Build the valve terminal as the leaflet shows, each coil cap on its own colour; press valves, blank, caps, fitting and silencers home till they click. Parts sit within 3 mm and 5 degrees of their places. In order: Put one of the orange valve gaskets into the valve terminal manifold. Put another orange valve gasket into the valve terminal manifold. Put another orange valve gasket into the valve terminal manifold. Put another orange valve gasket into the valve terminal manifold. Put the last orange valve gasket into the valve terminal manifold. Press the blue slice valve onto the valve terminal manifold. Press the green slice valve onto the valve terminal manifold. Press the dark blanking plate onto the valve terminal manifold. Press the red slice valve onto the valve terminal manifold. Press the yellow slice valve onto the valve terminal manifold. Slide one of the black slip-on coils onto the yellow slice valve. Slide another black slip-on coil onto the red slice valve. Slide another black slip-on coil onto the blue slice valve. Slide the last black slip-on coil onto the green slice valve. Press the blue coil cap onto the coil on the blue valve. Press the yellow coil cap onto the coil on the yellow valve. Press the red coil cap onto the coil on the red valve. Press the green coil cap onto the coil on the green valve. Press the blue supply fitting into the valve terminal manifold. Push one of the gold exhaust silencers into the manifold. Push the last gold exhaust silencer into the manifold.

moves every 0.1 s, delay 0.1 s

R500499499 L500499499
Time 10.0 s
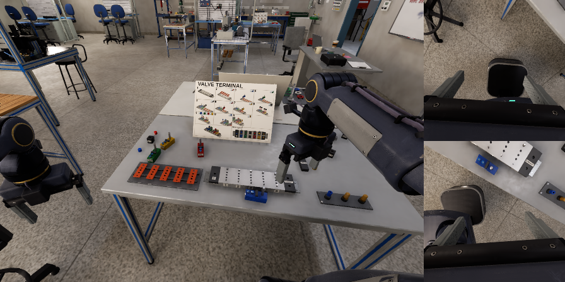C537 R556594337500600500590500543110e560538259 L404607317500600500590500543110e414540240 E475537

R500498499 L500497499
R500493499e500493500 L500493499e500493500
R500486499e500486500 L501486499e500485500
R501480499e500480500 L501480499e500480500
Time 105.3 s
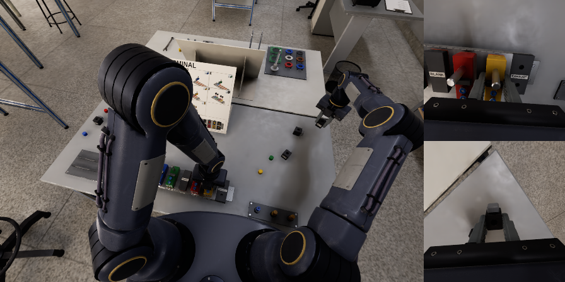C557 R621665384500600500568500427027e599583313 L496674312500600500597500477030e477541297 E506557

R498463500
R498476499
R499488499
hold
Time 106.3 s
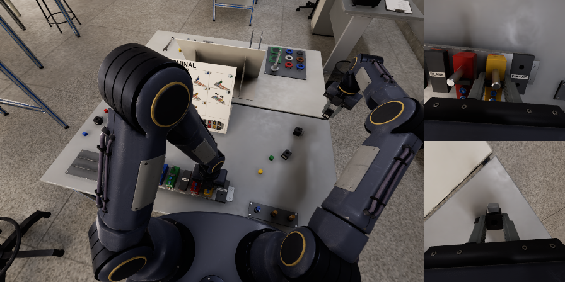C557 R622652384500600500568500427027e597577311 L496674312500600500597500477038e477541297 E506557

R497499498 L499498499
R489498494 L499492499
R477497488 L498483500
R463496480500498499500 L493469500
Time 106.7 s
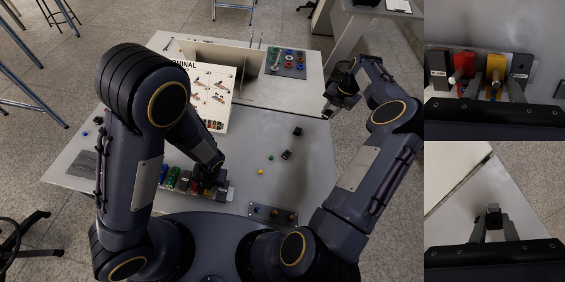C557 R620652383500600500568500427027e597575310 L496673312500600500597500477043e476540296 E506557

R452496474500497500500 L485460500
R446496470500495500500 L468463501
R445496470500492500500 L451473503
R444496471500491501500 L443482507
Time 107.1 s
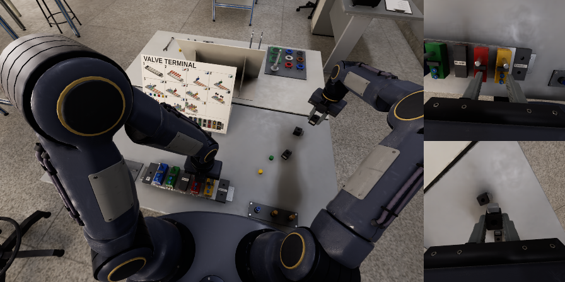C557 R598651372501600500573500431027e591557299 L486656313500600500597500477043e453531284 E506557

R444496471499491501500e490480485 L441488511
R443496469499491500500 L441490519
R445496470500491500500 L446491527
R445497470500491500500 L451492536
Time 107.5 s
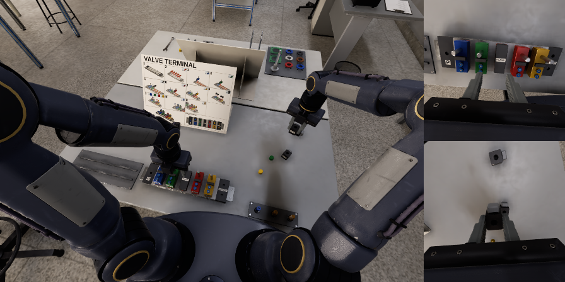C557 R574649359501600500581499442027e586548293 L462651320501600500597499477043e436531279 E506557

R444497470500491501500 L455492542
R444497470500490501500 L459493546
R446496470499490500500 L462495546
R445496470499491500500 L466502543
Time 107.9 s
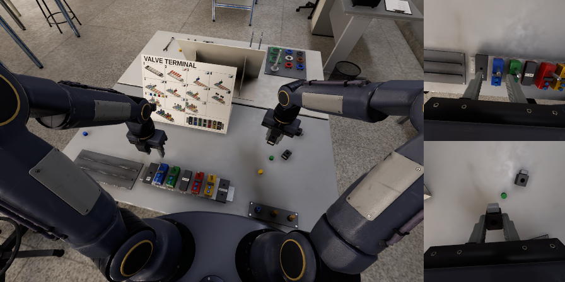C557 R553649347500600501588500452027e581544290 L445648336500600499597499477043e434532283 E506557

R443497470500491500500e483496502 L471509537
R444497470500491501500e482497505 L483514522e505511526
R445497470500491501500e479497507 L494514508e506507517
R445497469500492501500 L499509501
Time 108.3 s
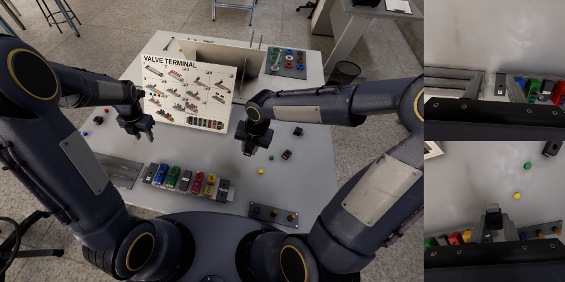C557 R525647333500600500594500467027e570541291 L433652351500600499597500477043e436538297 E506557

R447499470499493500500
R450503472500495500500
R458509477500497500500
R474514486
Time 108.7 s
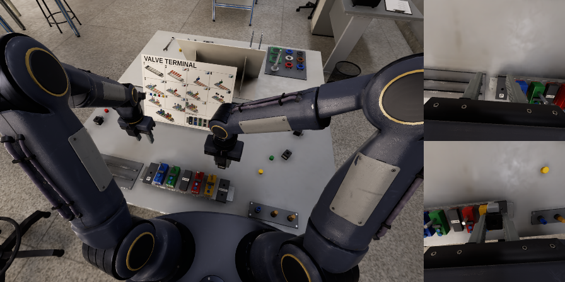C557 R503648320501600500597499476027e556541296 L433654352500600500597500477043e436538298 E506557

R490514494500500501500
R498509497
hold
hold
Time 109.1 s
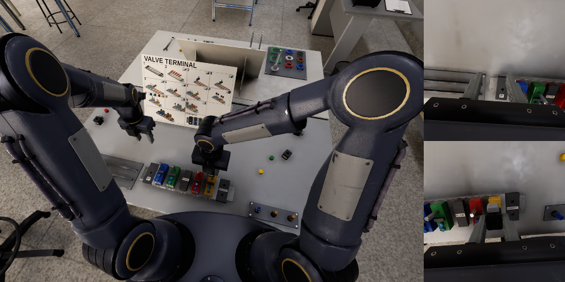C557 R498653318500600500597500476027e553542298 L433654352500600500597500477043e436538298 E506557

R501499500
hold
hold
L501499499
R502500499 L502499499
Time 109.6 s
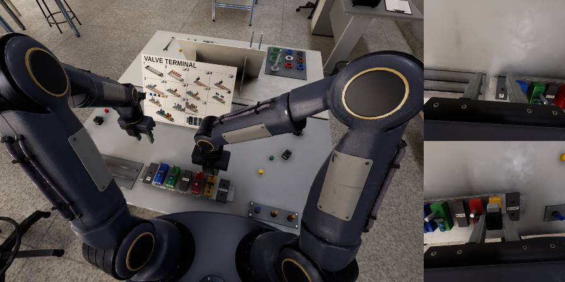C557 R498653318500600500597500476027e553542298 L433654352500600500597500477043e436538298 E506557

hold
hold
hold
R501502498
R501505497
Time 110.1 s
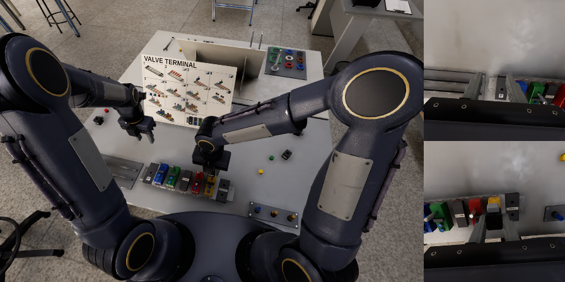C557 R498653318500600500597500476027e553542298 L434654352500600500597500477043e436538298 E506557

R501506497
R500505498
R500504499
R501504499
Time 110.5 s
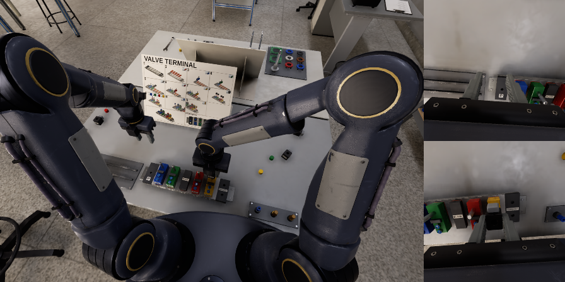C557 R498656317500600500597500476027e552543299 L434654352500600500597500477043e436538298 E506557

R501502499
hold
hold
R500505499
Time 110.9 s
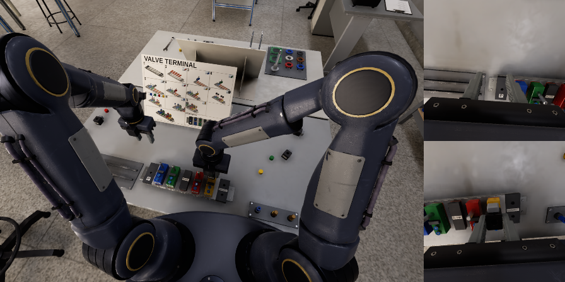C557 R498657317500600500597500476027e551543300 L434654352500600500597500477043e436538298 E506557

R500511499500499500500
R501514499
R501513499
R501511499
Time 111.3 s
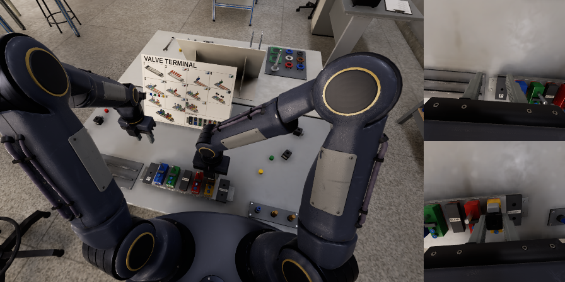C557 R498662317500600500597500477027e548546303 L434654352500600500597500477043e436538298 E506557

R501508499
R501506499
R500503499
hold
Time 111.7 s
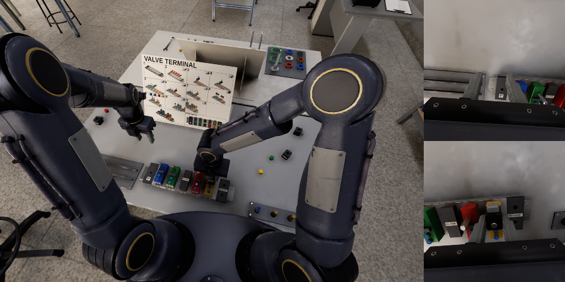C557 R498666317500600500597500477027e547547304 L434654352500600500597500477043e436538298 E506557

hold
hold
R501500499500500500515
hold
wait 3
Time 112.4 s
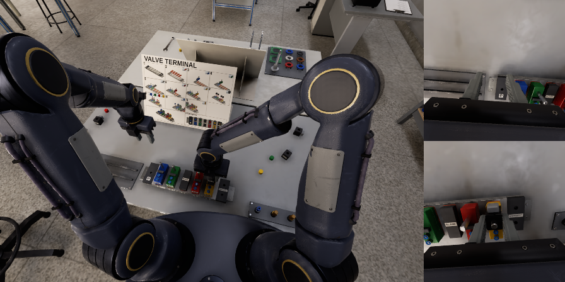C557 R498666317500600500597500477027e547547304 L434654352500600500597500477043e436538298 E506557

hold
R500495499
R500487499e509497496
R504476501e518492491
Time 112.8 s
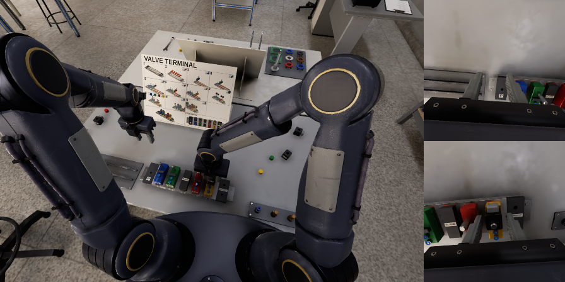C557 R498665317500600500597500477042e548546303 L434654352500600500597500477043e436538298 E506557

R510465505500501500500
R522469513500504500500
R539487523500510500500
R551500530500517500500
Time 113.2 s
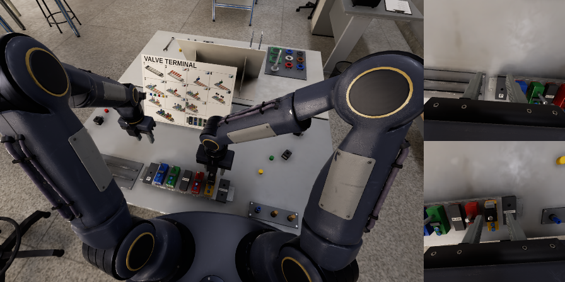C557 R505653322500600500596500473042e560542297 L434654352500600500597500477043e437538298 E506557

R554505532500524500500
R555506532500530500500
R553505532500532500500
R552505531500532499500e518507503
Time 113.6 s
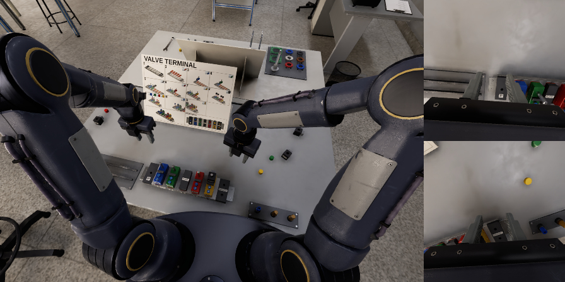C557 R525655334500600499582500443042e568543295 L434654352500600500597500477043e436538298 E506557

R552506531501532499500
R553507532501533500500
R554506532500533500500
R554505532500533499500
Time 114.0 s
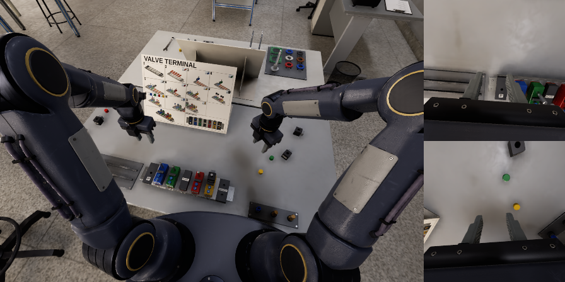C557 R548657349500600500545500411042e575546297 L434654352500600500597500477043e436538298 E506557

R553505532501533499500
R553506532501533500500
R553506532500532500500
R553506532500530499500
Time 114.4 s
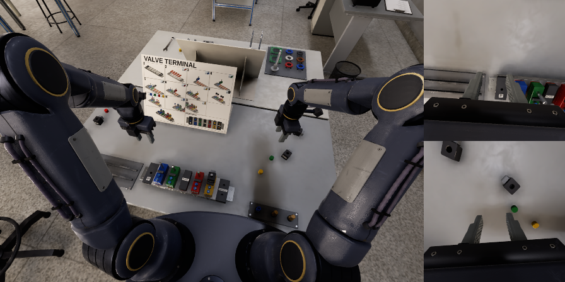C557 R574661365499600499490499400042e580555305 L434654352500600500597500477043e436538298 E506557

R552505532501527499500e513528519
R547509529501521499500
R540516524501513500500
R526519515501506500500
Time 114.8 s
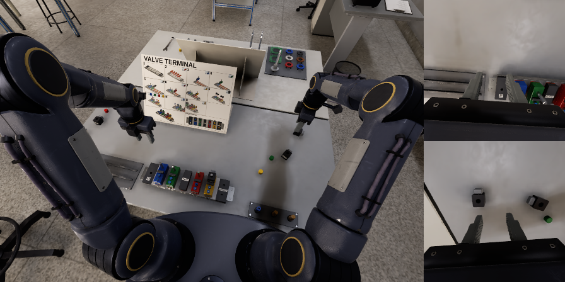C557 R596664379500600499455499411042e586568313 L433653351500600500597500477043e436538297 E506557

R511518506
R501513500
hold
R499501499
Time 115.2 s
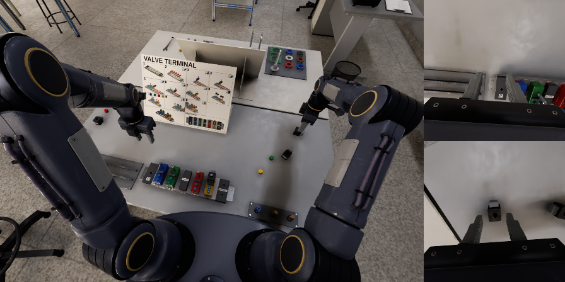C557 R601671382500600500452500412042e587573315 L433653351500600500597500477043e436538297 E506557

hold
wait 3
R499498499500501500500
hold
R499499499
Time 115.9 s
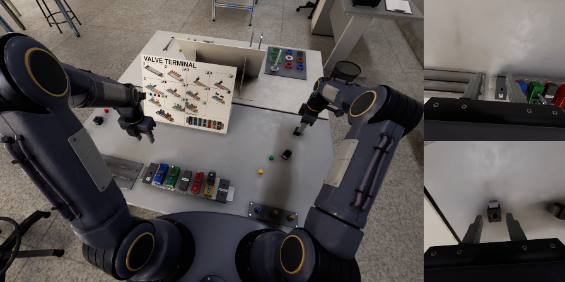C557 R601672382500600500452500412042e587573315 L433653351500600500597500477043e436538297 E506557

hold
hold
R498510499500498500500
R497521500500497500500
R498521500500498500500
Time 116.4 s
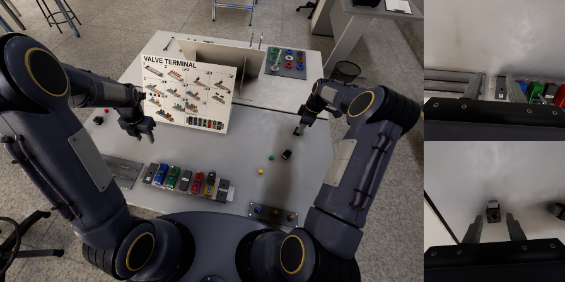C557 R600676382500600500454500411042e587575317 L433653351500600500597500477043e436538298 E506557

R500514500500499500460
R500506499500500500460
R500501499501500500460
R500499499501500500461
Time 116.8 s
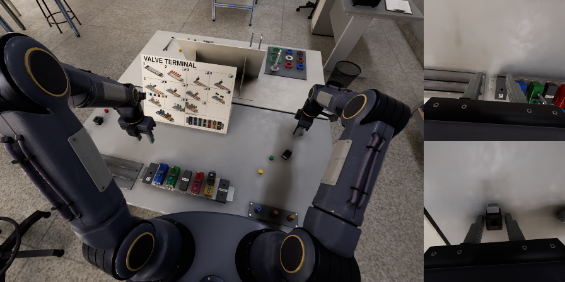C557 R600680382500600500454500411028e587578318 L433653351500600500597500477043e436538297 E506557

hold
R499499499
R499498499
R498492498500499500500
R496485496500495500500
R492481493500480500500
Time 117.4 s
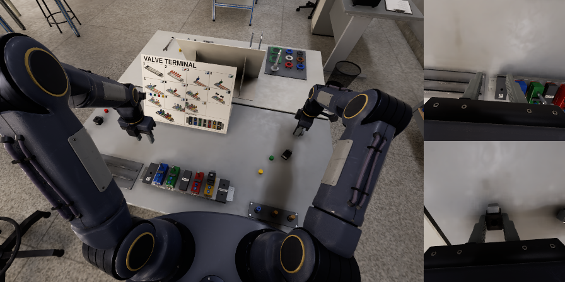C557 R599678381500600500456500410027e587575317 L433653351500600500597500477043e436538297 E506557

R488480490500464500500
R486482489500454500500
R487485489500450500500e509490488
R487485489499447500500e511492488
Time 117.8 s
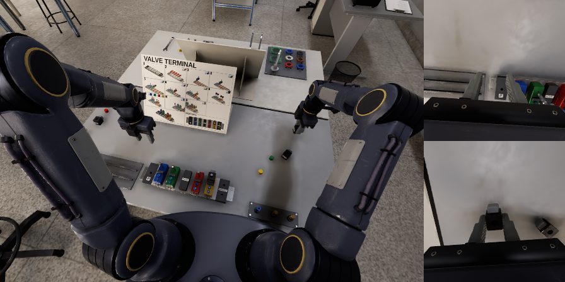C557 R595671378500600500501500400027e588569313 L433653351500600500597500477043e436538297 E506557

R487485489499447500500
R486486488500446500500
R486486488500447500500
R485486488500450500500
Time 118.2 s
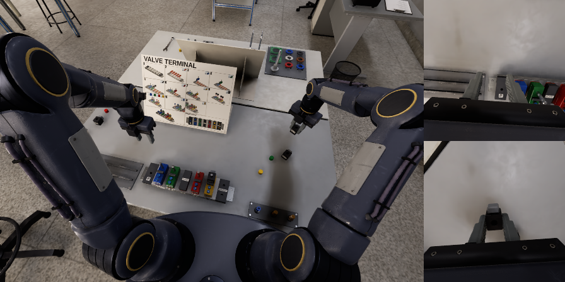C557 R588665373500600500579500439027e592564306 L433654351500600500597500477043e436538298 E506557

R485488488500455500500
R487494489500470500500
R489501491499487500500
R494502495
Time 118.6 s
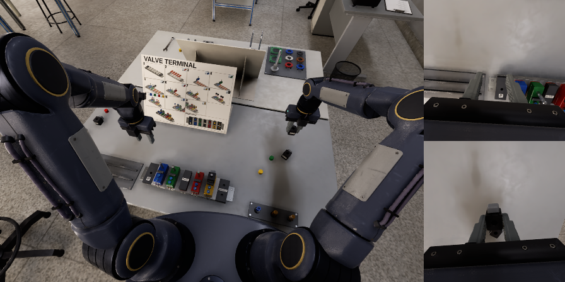C557 R583662369500600500599500489027e593561303 L433654352500600500597500477043e436538298 E506557

hold
hold
R500499499
hold
B500503499
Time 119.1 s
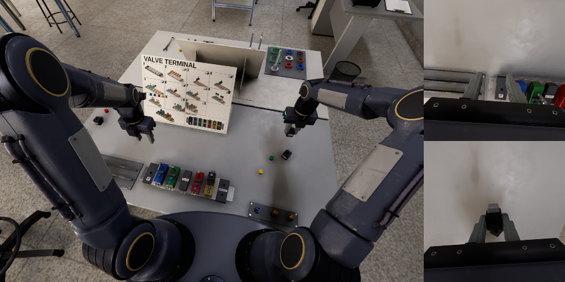C557 R582662368500600499600500490027e593561303 L433654352500600500597500477043e436538298 E506557

B500512496
B500525492
B500537488
R496498499 B500547485
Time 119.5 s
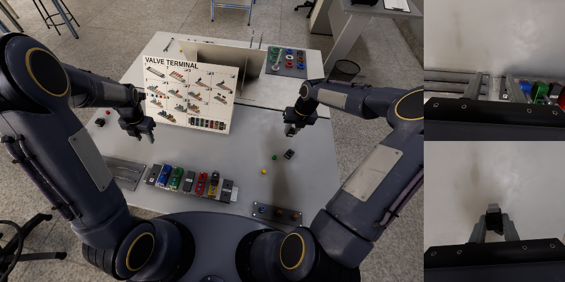C557 R581662368500600499600500490027e592561303 L433654352500600500597500477043e435538298 E506557

B500555483
B501560481
B501561480
B501563479
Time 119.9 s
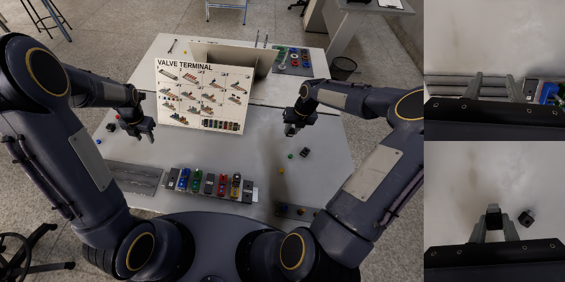C557 R581662368500600499600500490027e593561303 L433654352500600500597500477043e436538298 E506557

B500557482
B500551484
B500544486
B500532490
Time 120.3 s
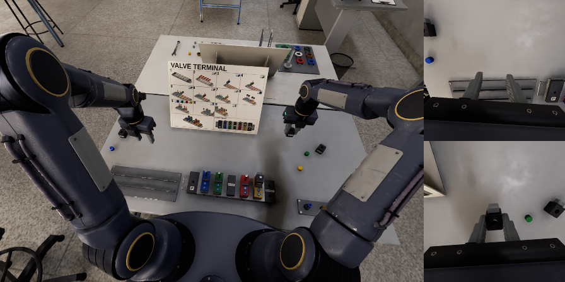C557 R582662368501600499600499490027e594561303 L434654352500600500597500477043e437538298 E506557

B500519494
hold
hold
hold
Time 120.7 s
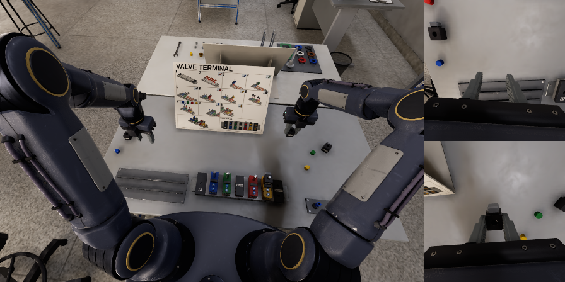C557 R582662368500600499600500490027e593561303 L434654352500600500597500477043e436538298 E506557

hold
hold
hold
hold
